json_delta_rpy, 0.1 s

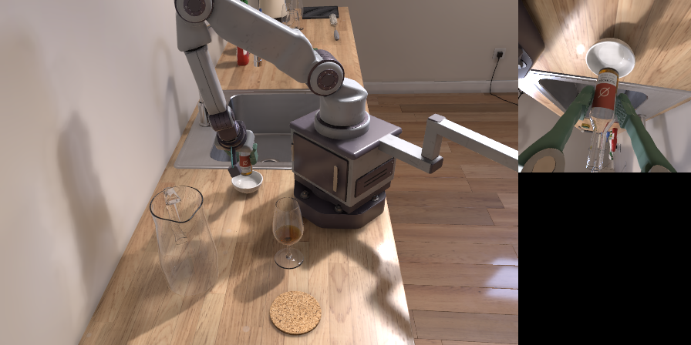R 140 -199 103, -46 -34 -82, 58 -81 1, 31. Camera 672 588 718, -48 -66 -58, -78 62 -6

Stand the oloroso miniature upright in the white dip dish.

{"arm": {"grip": 0.22}}
